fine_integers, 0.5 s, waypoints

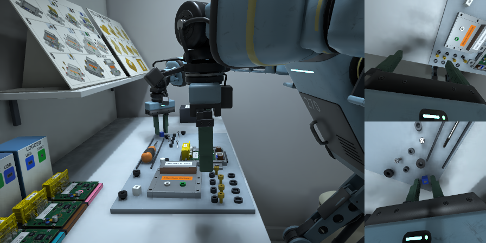R 618 -232 37, 0 -1 -100, 80 61 0, 27. L 447 326 152, 0 0 -100, 0 -100 0, 110. Base. Camera 451 759 308, 8 -97 -23, -100 -7 -4
61779,-23225,3683,13920,28119,-93,2729,44669,32635,15217,31410,6,-14,11000,0,0,0

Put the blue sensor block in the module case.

61797,-23193,3413,13916,28108,-81,28,44664,32639,15219,31410,8,-14,11000,-6,6,2
